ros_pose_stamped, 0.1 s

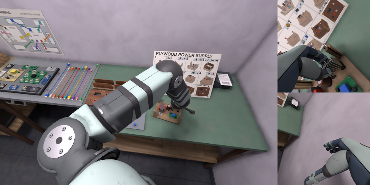R 333 -454 549, 0 0 -100, 100 0 0, 81, tips 13 -10 103, 18 89 104, 3 90 105, -11 90 102. L 594 181 57, 1 -1 -100, -92 -40 -1, 11, tips 12 -28 104, 20 -51 105, 5 -52 105, -8 -36 47. Base. Head 43 52. Camera 110 50 765, 45 42 -79, 69 -73 0
right_pose: {position: {x: 0.3326, y: -0.4541, z: 0.5489}, orientation: {x: -0.707, y: -0.707, z: 0.000, w: 0.001}}
right_gripper: {position: 0.0806}
right_thumb: {thumb_x: 0.0125, thumb_y: -0.0103, thumb_z: 0.1033}
right_index: {index_x: 0.0178, index_y: 0.0890, index_z: 0.1043}
right_middle: {middle_x: 0.0033, middle_y: 0.0896, middle_z: 0.1053}
right_ring: {ring_x: -0.0105, ring_y: 0.0899, ring_z: 0.1022}
left_pose: {position: {x: 0.5944, y: 0.1813, z: 0.0569}, orientation: {x: 0.837, y: -0.546, z: 0.008, w: 0.002}}
left_gripper: {position: 0.0109}
left_thumb: {thumb_x: 0.0125, thumb_y: -0.0278, thumb_z: 0.1044}
left_index: {index_x: 0.0199, index_y: -0.0512, index_z: 0.1053}
left_middle: {middle_x: 0.0052, middle_y: -0.0515, middle_z: 0.1052}
left_ring: {ring_x: -0.0083, ring_y: -0.0359, ring_z: 0.0466}
base: {forward: 0.0000, left: 0.0000, turn_left: 0.000}
head: {pan: 0.757, tilt: 0.906}

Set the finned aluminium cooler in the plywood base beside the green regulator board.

right_pose: {position: {x: 0.3318, y: -0.4542, z: 0.5491}, orientation: {x: -0.707, y: -0.707, z: 0.000, w: 0.001}}
left_pose: {position: {x: 0.5934, y: 0.1813, z: 0.0552}, orientation: {x: 0.837, y: -0.547, z: 0.008, w: 0.001}}
left_gripper: {position: 0.0000}
left_thumb: {thumb_x: 0.0146, thumb_y: -0.0453, thumb_z: 0.0979}
left_index: {index_x: 0.0190, index_y: -0.0428, index_z: 0.1023}
left_middle: {middle_x: 0.0044, middle_y: -0.0428, middle_z: 0.1012}
left_ring: {ring_x: -0.0083, ring_y: -0.0360, ring_z: 0.0466}
base: {forward: 0.0000, left: -0.0001, turn_left: 0.000}
